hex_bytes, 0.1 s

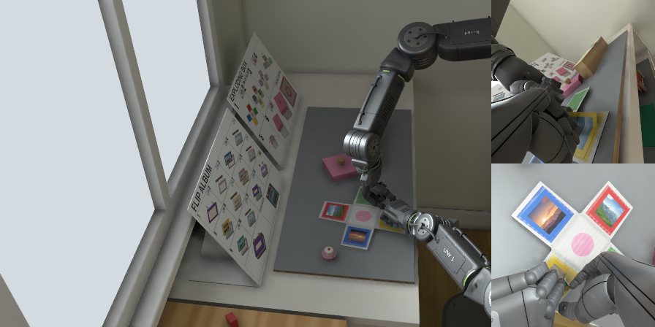R 271 1081 1114, 75 61 -26, -51 78 36, 11, tips 13 26 105, 12 61 106, 6 37 62, -8 34 55, -18 32 50. L 277 1119 1089, -17 91 38, 38 42 -83, 0, tips 17 -37 67, 14 -44 106, 5 -37 63, -9 -34 55, -19 -32 50. Base. Camera 1901, -6 63 77, 100 10 0

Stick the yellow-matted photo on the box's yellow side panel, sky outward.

8037ED7FD800800800FFF8008008007FE7E87F88008008008008008008008008008017FE7FC800800800FFF800800800800800800800800800800800800800800800800800800
